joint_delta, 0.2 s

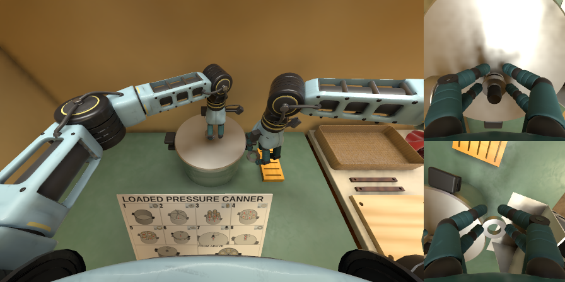R joints 108 49 -108 122 -82 81 51, 392 -152 266, 0 0 -100, -94 -35 0, 14, tips 19 -18 129, 19 13 128, -19 25 131, -19 -25 131. L joints 84 7 -88 68 -96 89 -119, 518 -14 222, 0 0 -100, -100 0 0, 17, tips 19 19 129, 19 -14 128, -19 -27 131, -19 26 130. Torso joints 751. Base. Head 0 53. Camera 129 -1 683, 60 0 -80, 0 -100 0

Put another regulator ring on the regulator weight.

R500500500500500500500499t500500500i500499499m500487497r500513497 L493500495498495491500505t500503501i500495501m500509498r500492499 B500500500 E499500
